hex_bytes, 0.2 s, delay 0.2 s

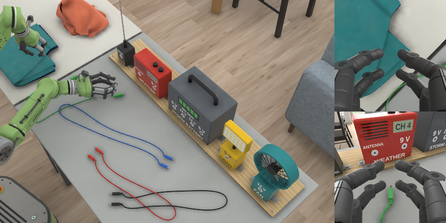R -228 1239 991, 91 28 30, 31 0 -95, 15, tips 18 -16 146, 18 15 146, -18 16 147, -18 -15 146. L -565 1210 1157, 4 96 26, 99 0 -17, 20, tips 18 18 147, 18 -18 146, -18 -18 146, -18 18 146. Base. Camera 1331, 0 82 57, 100 0 0

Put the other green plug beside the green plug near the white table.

800800800800800800E17800800800800800800800800800800800800800800800800800800D70800800800800800800800800800800800800800800800
